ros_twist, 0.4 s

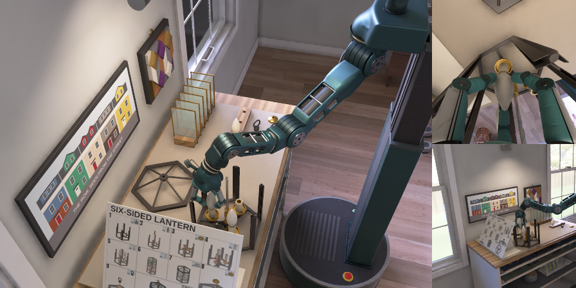R 477 457 970, -5 0 -100, -83 -55 4, 33, tips 0 -24 153, 21 12 153, -23 13 153. Base. Camera 174 1265 2116, 23 -66 -71, -95 -30 -3

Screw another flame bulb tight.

twist: {linear: {x: 0.000, y: 0.000, z: -0.001}, angular: {x: -0.06, y: 0.01, z: -1.19}}
gripper: {position: 0.015}
thumb: {thumb_x: 0.000, thumb_y: 0.014, thumb_z: -0.009}
index: {index_x: -0.018, index_y: -0.012, index_z: -0.012}
middle: {middle_x: 0.028, middle_y: -0.016, middle_z: -0.013}
cmd_vel: {linear: {x: 0.000, y: 0.000}, angular: {z: 0.000}}
